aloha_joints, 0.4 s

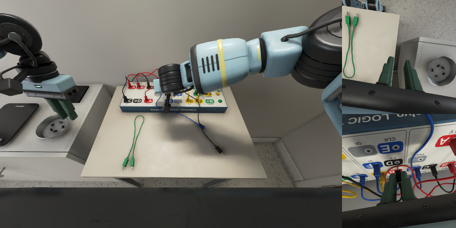R joints 133 8 -117 93 -123 59 -87, 618 16 888, 66 8 -75, -14 99 -1, 11. L joints 143 60 -110 111 -67 99 -137, 416 320 961, -28 3 -96, 10 99 0, 22. Torso joints 372. Base. Head 0 54. Camera 200 0 1264, 59 0 -81, 0 -100 0
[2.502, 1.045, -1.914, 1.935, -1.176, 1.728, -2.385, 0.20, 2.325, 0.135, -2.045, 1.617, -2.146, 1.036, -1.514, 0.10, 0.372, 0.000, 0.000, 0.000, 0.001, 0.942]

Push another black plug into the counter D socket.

[2.500, 1.045, -1.915, 1.935, -1.177, 1.726, -2.386, 0.20, 2.321, 0.124, -2.062, 1.608, -2.150, 1.023, -1.501, 0.00, 0.373, 0.000, 0.000, 0.000, 0.000, 0.941]
